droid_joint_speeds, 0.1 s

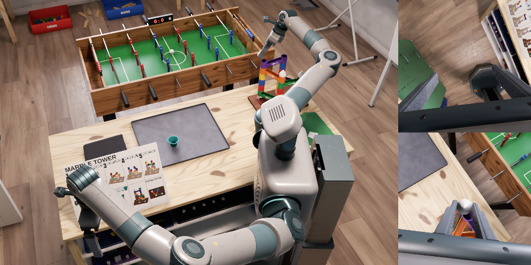R joints 81 136 -76 76 -70 80 -39, 35 -900 341, 39 -14 -91, -34 -94 -1, 34. L joints 131 36 -113 81 121 -98 40, 628 272 501, 0 0 -100, 0 -100 0, 128. Torso joints 736. Base. Camera 295 916 1610, 3 -70 -72, -100 -3 -2

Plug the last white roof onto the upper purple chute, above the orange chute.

[0.13, 0.03, -0.12, 0.01, -0.06, -0.04, -0.05, 0.81, -0.01, 0.00, 0.00, 0.01, 0.00, 0.01, 0.00, 0.00, 0.004, 0.000, 0.000, 0.00]
